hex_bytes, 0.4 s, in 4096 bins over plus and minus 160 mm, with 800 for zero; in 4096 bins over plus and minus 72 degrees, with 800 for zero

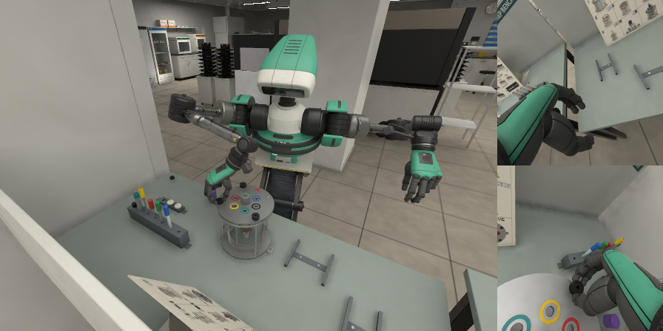R -107 501 616, -1 100 -1, -99 -1 -17, 15, tips 10 31 124, 24 60 125, 6 61 125, -10 43 56, -22 42 51. L 502 440 570, -1 100 0, 29 0 96, 46, tips 15 -16 124, 24 -77 125, 6 -77 125, -10 -40 66, -22 -39 60. Base. Camera 703, 0 51 86, 100 1 0

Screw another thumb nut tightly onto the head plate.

800800800800800800CAB78F70084A81A89082A80788D82C80080080080080080080080080080080080085E800800800800800800800800800800800800800800800800800800
